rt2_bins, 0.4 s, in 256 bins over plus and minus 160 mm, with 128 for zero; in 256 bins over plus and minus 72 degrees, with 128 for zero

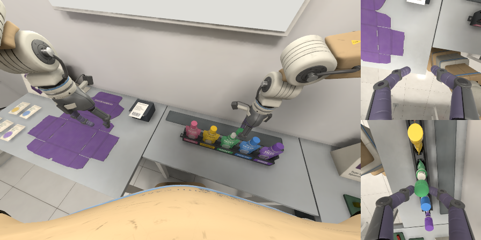R 340 -257 206, 0 0 -100, 88 -48 0, 25, tips 0 -20 146, 0 22 147. L 311 279 303, 0 0 -100, -11 -99 0, 40, tips 0 28 146, 0 -29 147. Base. Head 0 55. Camera 89 0 646, 57 0 -82, 0 -100 0

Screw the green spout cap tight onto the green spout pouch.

0 132 136 117 128 128 137 234 128 128 128 128 128 128 128 128 128 128 128 128 174 128 128 128 128 128 128 128 128 128 128 128
